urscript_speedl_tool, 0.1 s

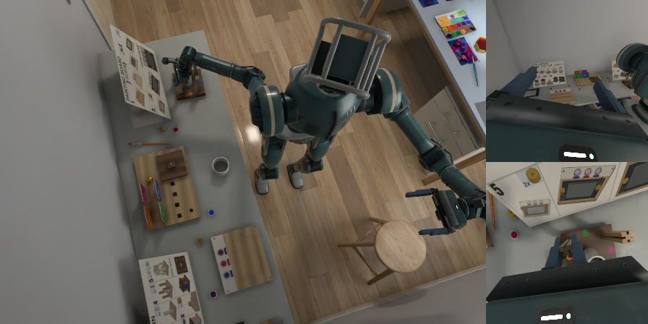R -286 1440 860, -40 91 -9, -21 0 98, 17. L 548 994 161, -99 7 -9, -7 24 97, 110. Base. Camera 1571, 2 95 30, 100 -3 0

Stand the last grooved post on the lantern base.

speedl(in_tool([-0.016, -0.005, 0.033, 0.00, 0.00, 0.00]), a=5) # right
rq_move(254) # right
speedl(in_tool([0.000, 0.000, 0.000, 0.00, 0.00, 0.00]), a=5) # left
rq_move(0) # left
set_base([0.000, 0.000, 0.00])
